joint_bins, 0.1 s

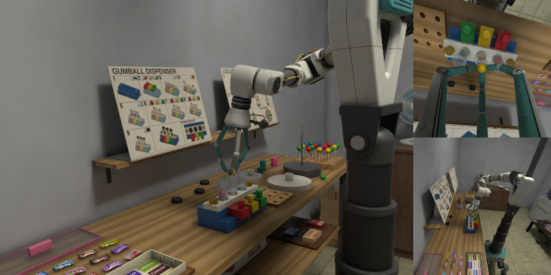R joints 71 28 -102 129 52 -84 23, 419 31 955, 19 8 -98, 14 99 10, 18, tips 0 -20 200, 15 9 199, -8 4 197. Torso joints 502. Base. Camera -308 808 1235, 72 -68 -16, -69 -72 -4

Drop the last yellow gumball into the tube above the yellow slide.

128 128 128 128 128 128 128 30 128 128 128 128 128 128 128 128 128 128 128 128 128
